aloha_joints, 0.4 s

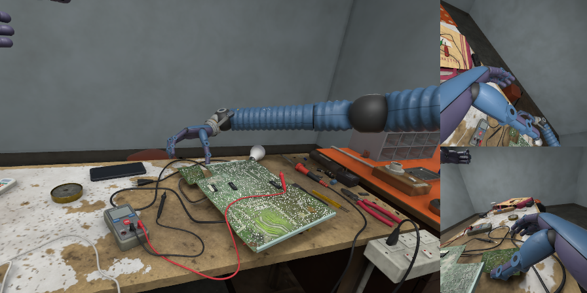R joints 65 39 -70 44 -31 70 141, 881 -336 821, -34 77 -54, 83 52 22, 100, tips 15 -16 141, 23 99 142, 6 99 142, -10 100 137. L joints 50 17 -15 92 67 -63 73, 874 71 1174, 1 -100 -8, -97 -3 25, 116, tips 15 27 139, 23 -111 142, 6 -111 142, -11 -111 137. Torso joints 369. Camera 501 265 1152, 39 -84 -37, -89 -45 10
[0.873, 0.301, -0.260, 1.602, 1.178, -1.102, 1.276, 1.00, 0.015, 0.027, 0.139, 0.023, -0.111, 0.142, 0.006, -0.111, 0.142, -0.011, -0.111, 0.137, 1.138, 0.673, -1.216, 0.762, -0.536, 1.224, 2.453, 0.86, 0.015, -0.016, 0.141, 0.023, 0.099, 0.142, 0.006, 0.099, 0.142, -0.010, 0.100, 0.137, 0.369]

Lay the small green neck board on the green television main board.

[0.873, 0.302, -0.260, 1.602, 1.178, -1.102, 1.276, 1.00, 0.015, 0.027, 0.139, 0.023, -0.111, 0.142, 0.006, -0.111, 0.142, -0.011, -0.111, 0.137, 1.106, 0.677, -1.213, 0.789, -0.535, 1.203, 2.426, 0.86, 0.015, -0.016, 0.141, 0.023, 0.099, 0.142, 0.006, 0.099, 0.142, -0.010, 0.100, 0.137, 0.369]
